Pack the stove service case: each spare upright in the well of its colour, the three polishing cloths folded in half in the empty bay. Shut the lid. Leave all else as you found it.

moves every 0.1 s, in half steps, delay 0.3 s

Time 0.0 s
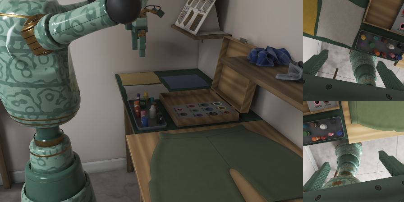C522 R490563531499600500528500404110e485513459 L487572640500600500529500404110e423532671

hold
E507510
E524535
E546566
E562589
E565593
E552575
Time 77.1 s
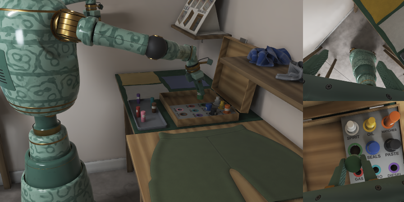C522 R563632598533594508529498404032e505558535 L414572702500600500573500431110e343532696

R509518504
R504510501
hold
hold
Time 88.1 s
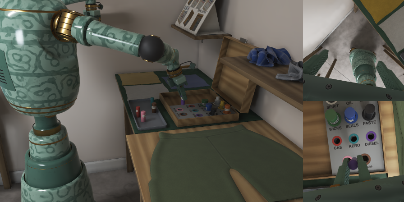C522 R541630577532594509531498405018e502553508 L414572701500600500573500431110e343532696

R535512478500502500500
R526520491
R519524498e505504517
R514522503
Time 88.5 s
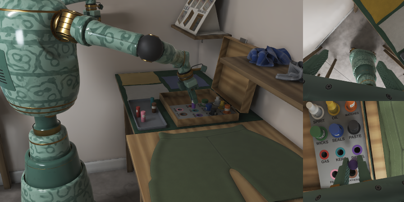C522 R552631568533594508529498404018e501552505 L414572701500600500573500431110e343532696

R509514504
R504510501
hold
hold
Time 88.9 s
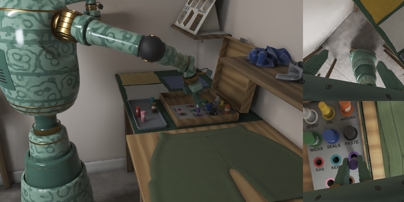C522 R556636568532594508528498404018e502554509 L414572702500600500573500431110e343531696

hold
R500500500
R502504500
R502508502
R502508500
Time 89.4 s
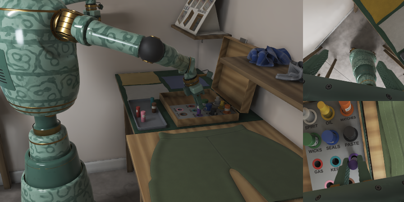C522 R557637568532594508528498404018e502554509 L414572701500600500573500431110e343531696

R500506500
R500506500
R500508500
R500510500
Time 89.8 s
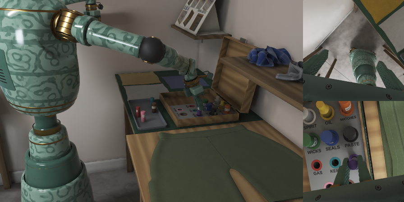C522 R557639568532594508528498404018e502555510 L414572702500600500573500431110e343531696

R500510500
R500510500
R498510500
R498508500
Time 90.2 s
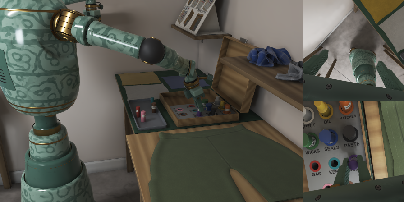C522 R557641568532594508528498404018e502556511 L414572702500600500573500431110e343531696

R500508498
R500510498
R500510500
R500508500
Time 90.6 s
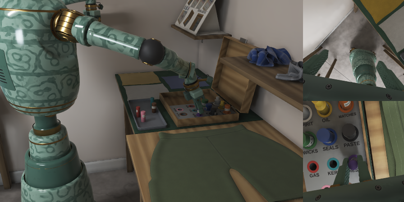C522 R557643568532594508528498404018e502557511 L414572702500600500573500431110e343531696

R498506500
R498504500
hold
R500500500
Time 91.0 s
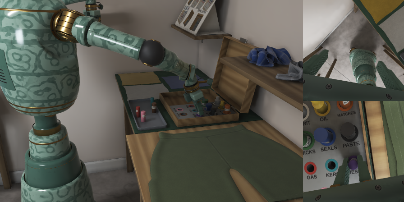C522 R558645568532594508528498404018e502558512 L414572702500600500573500431110e343531696

hold
hold
hold
hold
hold
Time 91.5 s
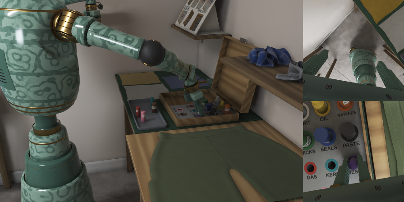C522 R558645568532594508528498404018e502558512 L414572702500600500573500431110e343532696

R498500500500500500510
hold
hold
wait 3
R498482500
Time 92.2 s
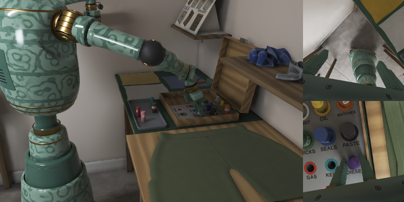C522 R557645568532594508528498404028e502558512 L414572702500600500573500431110e343531696

R495466497
R485456495
R476454495
R463460503
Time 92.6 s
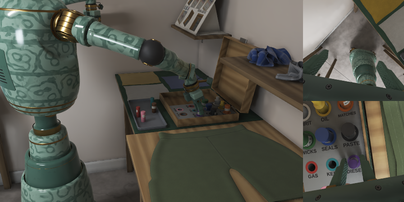C522 R557642568532594508528498404028e502556511 L414572702500600500573500431110e343531696

R450472517500498500503
R442486535
R439496553500498500500
R437500561
